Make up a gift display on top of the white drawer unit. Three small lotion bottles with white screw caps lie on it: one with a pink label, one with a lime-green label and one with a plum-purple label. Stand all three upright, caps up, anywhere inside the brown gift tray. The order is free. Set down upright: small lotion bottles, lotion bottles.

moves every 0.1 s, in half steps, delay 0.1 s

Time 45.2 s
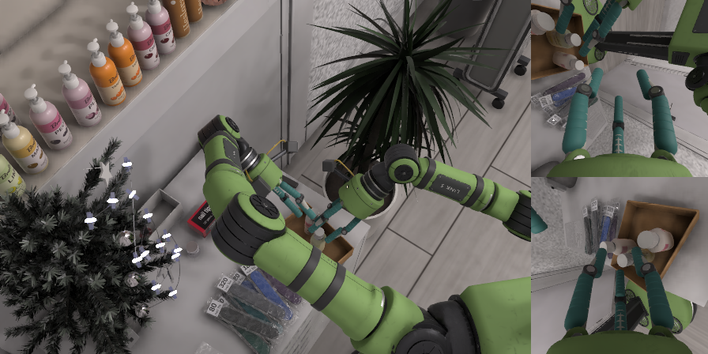C560 R525781378433568470496537593043e628759373 L511756371565558451566425499056e490692338

R579430495
R594426488
R601424486
R603426484
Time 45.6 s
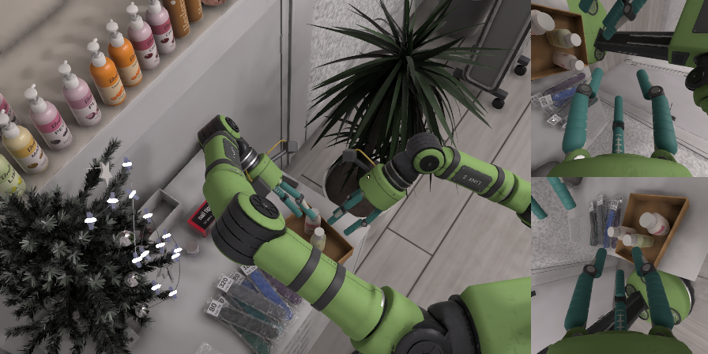C560 R536771377433568470496537593043e637759377 L511756371565558451566425499056e490692338

R589436485e559496516
R569452487
R543470493
hold
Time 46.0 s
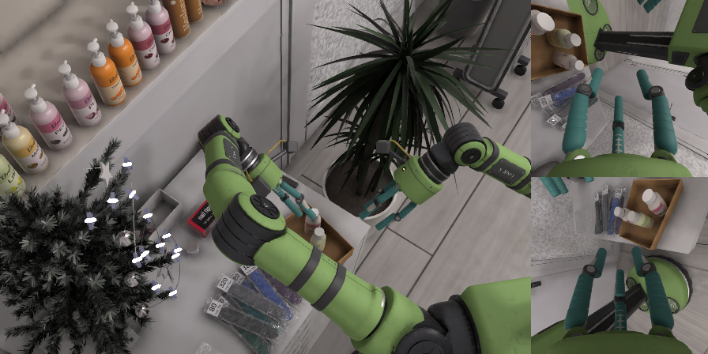C560 R550761375433568471496537593043e647758380 L511756371565558451566425499056e490692338

hold
hold
hold
hold
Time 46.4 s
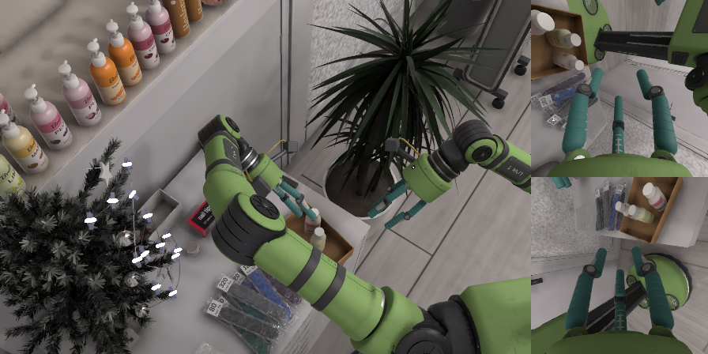C560 R553759375433568470496537593043e649758380 L511756371565558451566425499056e490692338

hold
hold
hold
hold
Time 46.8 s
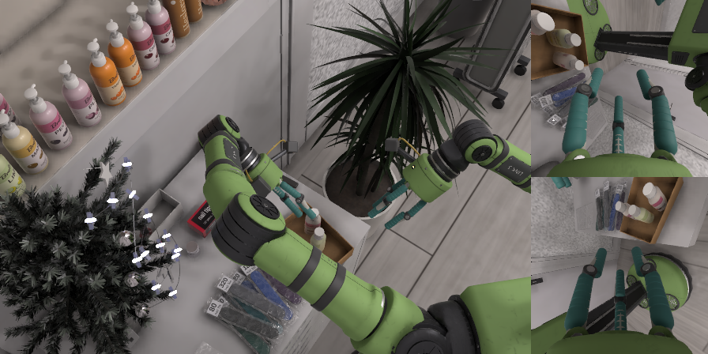C560 R553759375433568470496537593043e649758380 L511756371565558451566425499056e490692338

hold
hold
hold
hold
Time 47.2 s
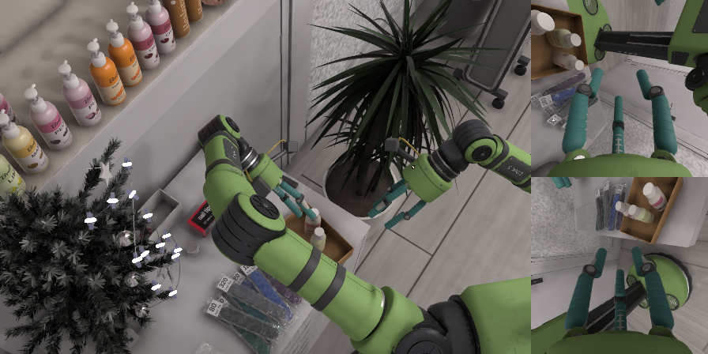C560 R553759375433568470496537593043e649758380 L511756371565558451566425499056e490692338

done
